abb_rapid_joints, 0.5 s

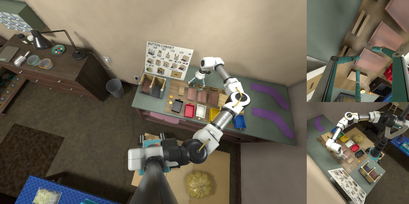R joints 94 58 -105 62 -79 85 22, 586 -448 52, -15 5 -99, -93 34 16, 66, tips 0 1 196, 50 29 200, -51 29 199. Torso joints 331. Base. Camera 97 -15 1032, 35 -3 -94, -9 -100 0
MoveAbsJ [94.2,57.9,-105.4,61.9,-79.4,85.2,22.5], vmax, fine, tool0;
g_MoveTo 65.6;
Set_thumb [0.0,1.1,196.3];
Set_index [50.5,29.2,199.6];
Set_middle [-50.5,29.0,199.4];
Set_torso [331.0];
Set_base [0.0,0.0,0.0];

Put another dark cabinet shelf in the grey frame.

MoveAbsJ [91.8,57.5,-105.4,61.9,-79.5,82.8,22.8], vmax, fine, tool0;
g_MoveTo 65.5;
Set_thumb [0.0,1.4,196.2];
Set_index [50.3,28.9,199.0];
Set_middle [-50.1,29.5,199.9];
